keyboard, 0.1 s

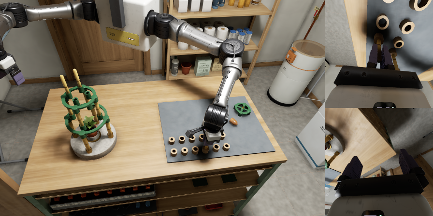R -638 601 728, 0 100 0, -92 0 40, 94. L 219 794 545, 1 100 0, -13 0 99, 11. Base. Camera 882, 2 73 68, 100 -2 0

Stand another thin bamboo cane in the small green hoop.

L> r7 x11
